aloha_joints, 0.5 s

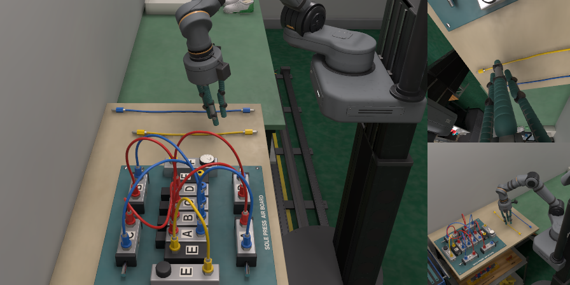R joints 33 -72 36 93 -17 74 -98, 444 145 90, -19 -8 -98, 89 40 -21, 28. Torso joints 859. Base. Camera 450 1322 853, 0 -81 -59, -100 -1 1
[0.571, -1.257, 0.627, 1.623, -0.292, 1.291, -1.704, 0.22, 0.859, 0.000, 0.000, 0.000]

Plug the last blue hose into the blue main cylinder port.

[0.578, -0.931, 0.825, 1.599, -0.365, 1.648, -1.925, 0.22, 0.859, 0.000, 0.000, 0.000]
